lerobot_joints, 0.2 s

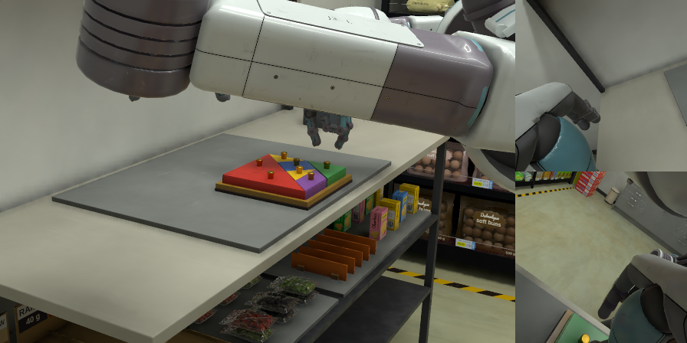R joints -48 86 70 112 110 -116 -141, 383 -576 121, -1 0 -100, -96 29 1, 19, tips 21 31 153, 23 85 154, 9 54 93. L joints 128 27 -79 122 70 -100 91, 597 -63 325, -1 0 -100, -100 0 1, 119, tips 22 14 152, 30 -130 154, 6 -130 154. Torso joints 445. Camera 280 1070 549, 15 -94 -30, -99 -17 2
{"right_j1.pos": -48.0, "right_j2.pos": 85.6, "right_j3.pos": 70.0, "right_j4.pos": 112.1, "right_j5.pos": 109.9, "right_j6.pos": -116.3, "right_j7.pos": -140.5, "right_grip.pos": 16, "right_thumb_x.pos": 20.9, "right_thumb_y.pos": 30.8, "right_thumb_z.pos": 152.9, "right_index_x.pos": 22.7, "right_index_y.pos": 85.2, "right_index_z.pos": 154.5, "right_middle_x.pos": 9.0, "right_middle_y.pos": 54.2, "right_middle_z.pos": 93.0, "left_j1.pos": 127.7, "left_j2.pos": 26.8, "left_j3.pos": -79.5, "left_j4.pos": 122.1, "left_j5.pos": 69.7, "left_j6.pos": -100.5, "left_j7.pos": 91.3, "left_grip.pos": 100, "left_thumb_x.pos": 21.5, "left_thumb_y.pos": 13.6, "left_thumb_z.pos": 151.9, "left_index_x.pos": 29.9, "left_index_y.pos": -129.6, "left_index_z.pos": 153.6, "left_middle_x.pos": 5.8, "left_middle_y.pos": -130.2, "left_middle_z.pos": 154.5, "t1.pos": 445.2}

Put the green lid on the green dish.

{"right_j1.pos": -51.5, "right_j2.pos": 85.3, "right_j3.pos": 74.4, "right_j4.pos": 111.1, "right_j5.pos": 111.5, "right_j6.pos": -116.3, "right_j7.pos": -138.6, "right_grip.pos": 26, "right_thumb_x.pos": 21.5, "right_thumb_y.pos": 21.1, "right_thumb_z.pos": 152.9, "right_index_x.pos": 21.7, "right_index_y.pos": 94.5, "right_index_z.pos": 154.6, "right_middle_x.pos": 8.9, "right_middle_y.pos": 54.2, "right_middle_z.pos": 93.1, "left_j1.pos": 127.7, "left_j2.pos": 26.8, "left_j3.pos": -79.5, "left_j4.pos": 122.0, "left_j5.pos": 69.7, "left_j6.pos": -100.4, "left_j7.pos": 91.3, "left_grip.pos": 100, "left_thumb_x.pos": 21.5, "left_thumb_y.pos": 13.6, "left_thumb_z.pos": 151.9, "left_index_x.pos": 29.9, "left_index_y.pos": -129.6, "left_index_z.pos": 153.6, "left_middle_x.pos": 5.8, "left_middle_y.pos": -130.2, "left_middle_z.pos": 154.5, "t1.pos": 445.3}
